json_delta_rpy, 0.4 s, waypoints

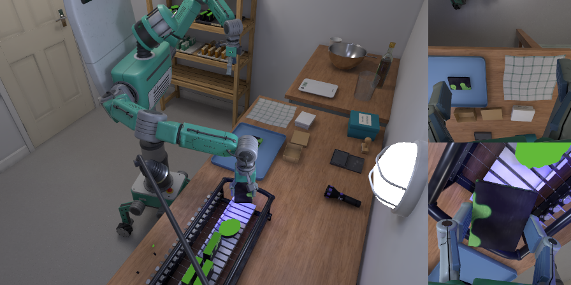R 634 -507 1029, 0 0 -100, -98 -21 0, 64. L 433 191 1175, 0 0 -100, 0 100 0, 116. Base. Camera 734 -1293 1925, -20 74 -64, 97 25 -1

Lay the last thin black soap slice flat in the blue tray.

{"right": {"position": {"x": -1.8, "y": 10.2, "z": 2.9}, "rotation": {"roll": -0.1, "pitch": -0.1, "yaw": 0.0}, "grip": 0.49}, "left": {"position": {"x": -0.2, "y": 0.1, "z": 0.0}, "rotation": {"roll": -0.1, "pitch": -0.1, "yaw": 0.0}}, "base": {"forward": 0.0, "left": -0.2, "turn_left": 0.0}}
